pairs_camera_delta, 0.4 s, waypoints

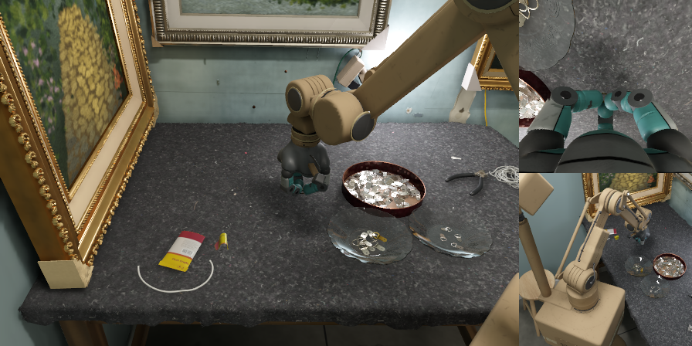R 90 33 918, -3 82 57, -95 -20 25, 7, tips 0 -16 111, 9 5 109, -14 8 112. Camera 626, 2 -82 -57

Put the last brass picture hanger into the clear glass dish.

position x=+99 y=+41 z=-31 rotation rx=-0.1 ry=+0.4 rz=-0.6 grip=-7 thumb thumb_x=+0 thumb_y=+3 thumb_z=-3 index index_x=+0 index_y=+0 index_z=+0 middle middle_x=+5 middle_y=-3 middle_z=-5
